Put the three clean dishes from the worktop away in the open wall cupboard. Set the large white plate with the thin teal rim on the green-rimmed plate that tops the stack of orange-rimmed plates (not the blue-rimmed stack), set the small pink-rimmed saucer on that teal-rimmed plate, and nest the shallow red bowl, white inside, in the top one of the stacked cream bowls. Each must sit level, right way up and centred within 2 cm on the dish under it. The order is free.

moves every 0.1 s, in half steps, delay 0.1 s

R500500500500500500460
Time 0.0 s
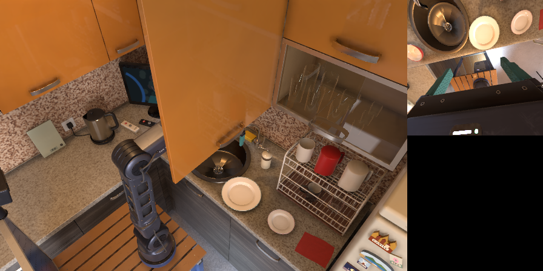C547 R523778498500600500570500429110e426713419

R498512502498500496460
R496530504493498491460
R491558507486498483460
R487584509480496478460
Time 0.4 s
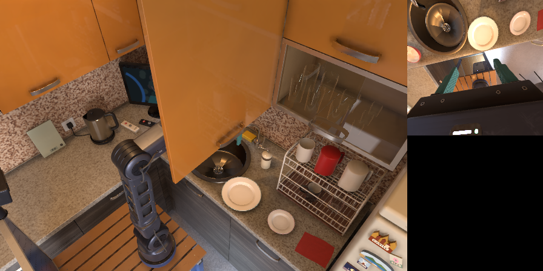C547 R522781499503600497570496429070e426713419

R483604512475496472500
R483614514473494469500
R481616514471494467500
R481616516471494467500
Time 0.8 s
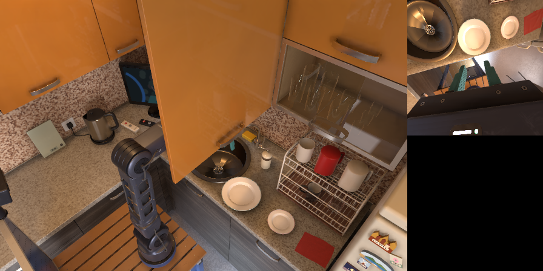C547 R520799501520596483570473433040e426713420

R481614516473494467500
R481614516473494467500
R481614514473494467500
R481614516473494469500
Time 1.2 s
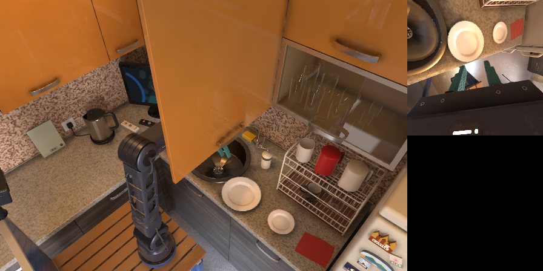C547 R516820503540586468564448443040e430713427

R481612516473494469500
R481612516473496469500
R480612518471496467500
R480612518471494467500
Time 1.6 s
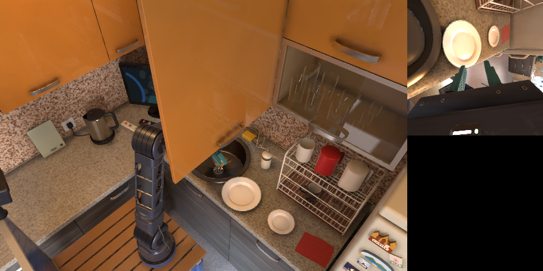C547 R513841506557569456553428455040e439717443

R480610518471494467500
R479610516473494469500
R485608514475494470500
R496604504477496472500
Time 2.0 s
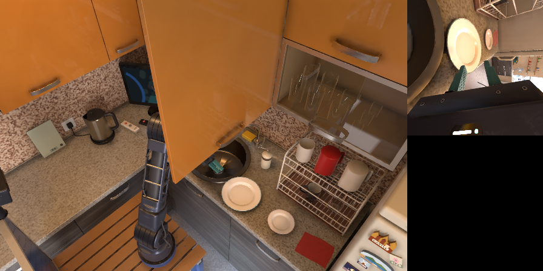C547 R509860509571548448538412471040e448727469

R510584495482496480500
R517558488
R517530488496498496500
R513514491
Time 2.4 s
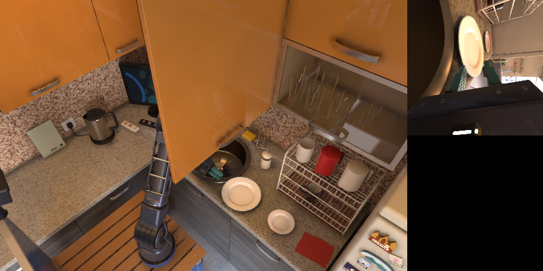C547 R511875509577534445528406481040e453740490

hold
hold
hold
R509518493
R521534486
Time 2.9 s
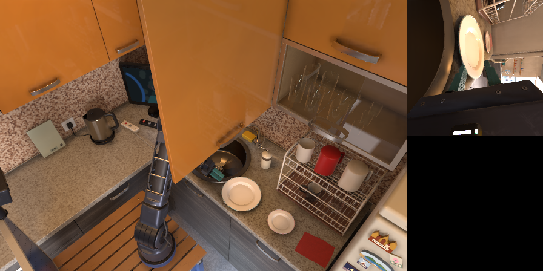C547 R512876508577533445527406481040e454741491

R530542479
R530532477
R532520477
R532510477
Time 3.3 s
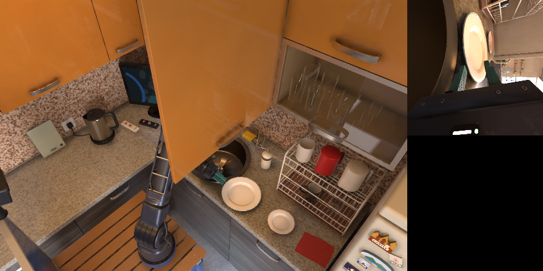C547 R516882505577533445527406481040e458745495

R530504479
R524502480
R517502486
hold
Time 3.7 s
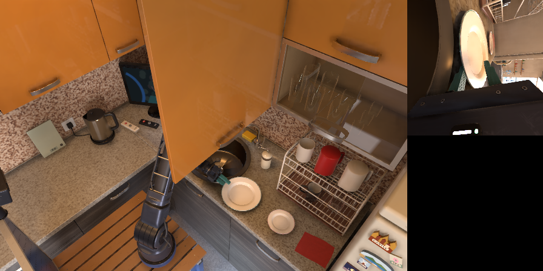C547 R522883501577533445527406481040e461745494

hold
hold
R500498500500502500460
hold
hold
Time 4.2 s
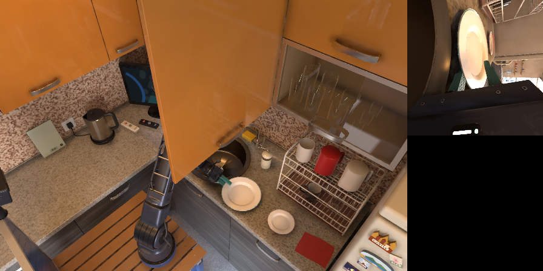C547 R523883500577534445527406481041e461745494

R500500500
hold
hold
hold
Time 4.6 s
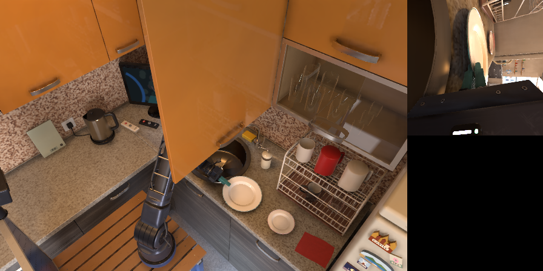C547 R523883500576534445528406481004e461745494

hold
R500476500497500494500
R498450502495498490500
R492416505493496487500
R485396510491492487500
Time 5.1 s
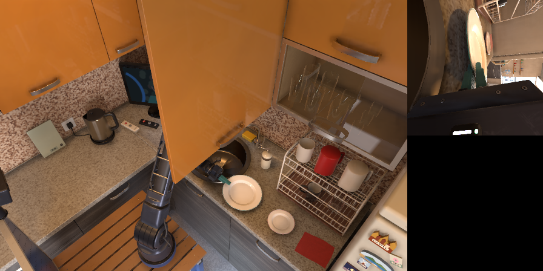C547 R523878500577531445525405482009e460744493

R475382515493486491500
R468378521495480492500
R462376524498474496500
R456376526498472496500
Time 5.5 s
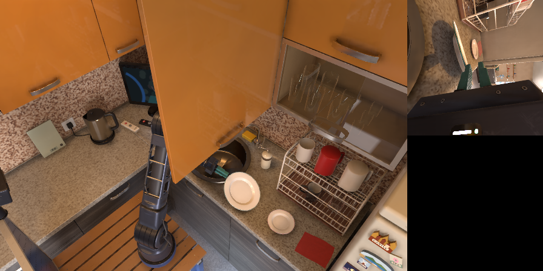C547 R518858503584525451521403487016e450733481

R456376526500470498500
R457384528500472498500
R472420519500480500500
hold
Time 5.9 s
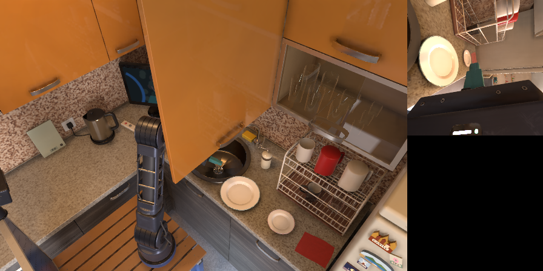C547 R511836508591524467522403491000e438721460

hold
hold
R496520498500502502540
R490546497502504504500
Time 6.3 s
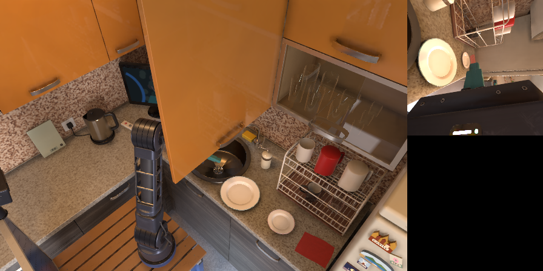C547 R510834508592524469523403492000e436719455

R484582498503508506500
R478604496503510506500
R476622496503512508500
R475626492503512510500
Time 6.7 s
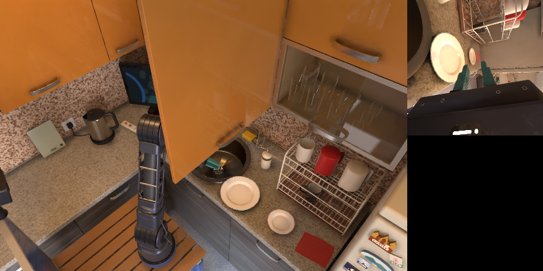C547 R507849508590528465526404490038e439723465

R487624489503510510500
R499614486503508508500
R513586485503506506500
R519556486
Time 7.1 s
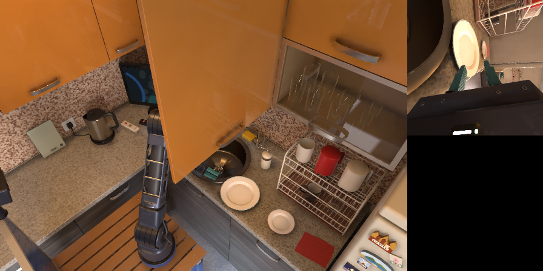C547 R505870506586532460529405486040e445733483

R517526488
R510512495
R504502498
hold
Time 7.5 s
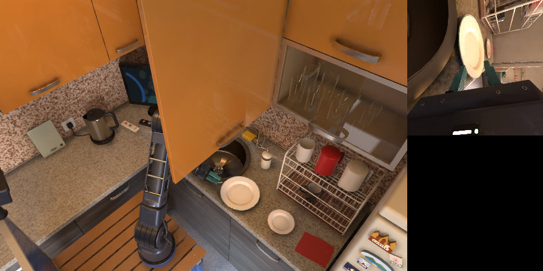C547 R507876504585533460530406486040e449737488

hold
hold
R512518495
R521534490
R533542485
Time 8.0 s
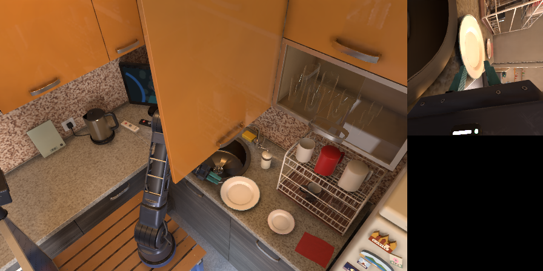C547 R508877504585534460530406486040e449738489

R533532485
R535520484
R533510485
R532504483
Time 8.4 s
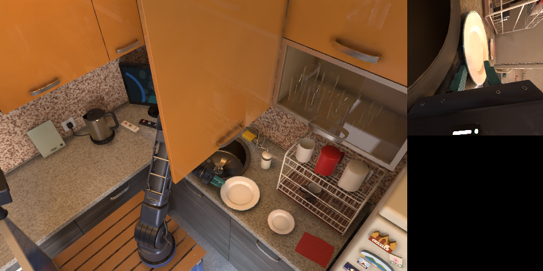C547 R515883501585534460530406486040e454742493

R528502483
R519502490
hold
R502500500
